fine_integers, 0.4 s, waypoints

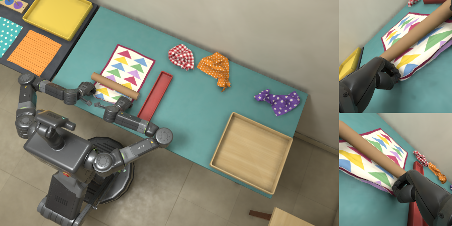R 411 -105 40, 3 0 -100, 100 -1 3, 0, tips 16 54 118, 20 58 125, 3 56 124, -12 54 122, -27 55 109. L 409 117 13, 4 0 -100, -100 1 -4, 0, tips 15 -52 119, 24 -52 124, 4 -51 123, -12 -51 122, -28 -52 109. Base. Camera 71 -559 1626, 25 11 -96, 43 -90 1
41108,-10526,4023,22185,22024,334,0,1558,5354,11778,1957,5822,12471,341,5571,12386,-1244,5374,12162,-2720,5540,10924,40891,11674,1327,-21865,22164,-502,0,1501,-5234,11879,2407,-5228,12394,385,-5104,12294,-1226,-5050,12168,-2776,-5218,10949,0,0,0

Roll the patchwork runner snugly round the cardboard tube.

41147,-10575,4006,22251,22031,224,0,1925,6828,10945,2003,4200,11805,407,4972,12072,-1245,5366,12164,-2800,5631,10926,40959,11676,1419,-21875,22212,-290,44,1893,-7071,10873,2007,-3708,11789,431,-4593,12081,-1226,-5018,12165,-2766,-5192,10947,-6,-19,-1
